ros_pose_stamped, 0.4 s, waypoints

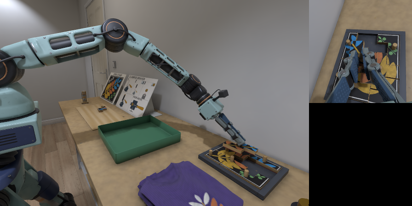R 698 -408 103, 24 -70 -67, -94 -33 2, 11. Base. Camera 137 -635 385, 57 78 -27, 81 -59 0
pose: {position: {x: 0.6982, y: -0.4076, z: 0.1031}, orientation: {x: 0.748, y: -0.525, z: 0.327, w: 0.241}}
gripper: {position: 0.0105}
base: {forward: 0.0000, left: 0.0000, turn_left: 0.000}

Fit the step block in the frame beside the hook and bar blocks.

pose: {position: {x: 0.7080, y: -0.4336, z: 0.0742}, orientation: {x: 0.726, y: -0.553, z: 0.321, w: 0.255}}
gripper: {position: 0.0000}
base: {forward: 0.0000, left: -0.0001, turn_left: 0.000}
